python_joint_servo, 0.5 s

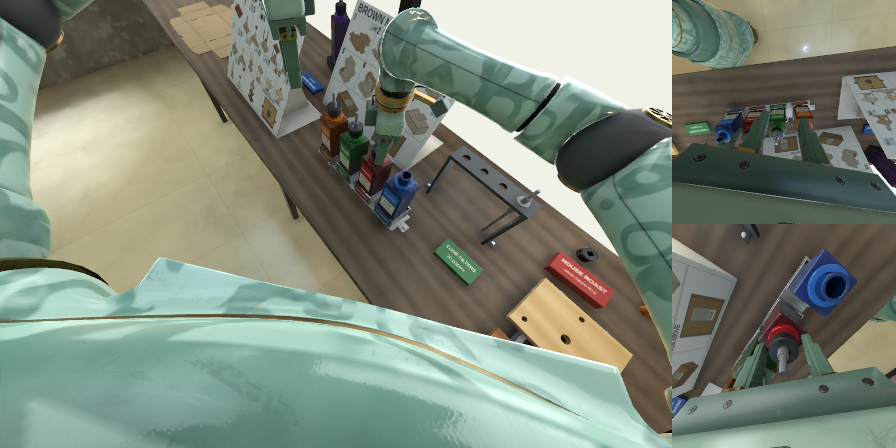R joints 85 7 -82 74 115 -114 5, 512 0 174, 0 1 -100, -99 -14 0, 48. L joints 104 36 -81 93 143 -129 44, 499 179 333, 0 0 -100, 87 49 0, 40. Torso joints 353. Base. Camera 121 14 567, 42 10 -90, 22 -97 0
right.servo_j([1.476, 0.122, -1.427, 1.283, 2.002, -1.984, 0.085])
right.gripper.move(0.048)
left.servo_j([1.809, 0.627, -1.409, 1.619, 2.499, -2.254, 0.765])
left.gripper.move(0.040)
torso.move(0.353)
base.move(0.000, 0.000, 0.000)

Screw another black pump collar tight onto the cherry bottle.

right.servo_j([1.478, 0.121, -1.428, 1.279, 2.004, -1.984, 0.084])
right.gripper.move(0.033)
